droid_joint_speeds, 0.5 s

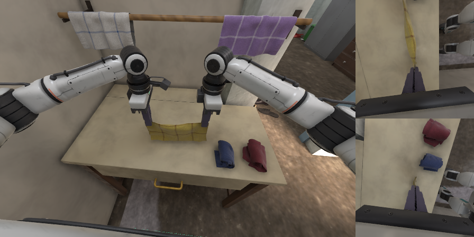R joints 73 16 -70 81 72 -102 -34, 505 -67 933, -1 0 -100, -100 -6 1, 2. L joints 75 34 -74 94 78 -99 -29, 488 162 933, 0 1 -100, -100 -6 0, 2. Torso joints 392. Base. Head 6 49. Camera 148 8 1358, 66 7 -75, 10 -100 0

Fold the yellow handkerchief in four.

[0.11, -0.08, -0.01, -0.17, 0.04, 0.00, -0.56, 1.00, 0.03, 0.10, 0.03, 0.33, 0.10, -0.08, 0.70, 0.96, -0.003, 0.000, 0.000, 0.000, 0.00, 0.00]
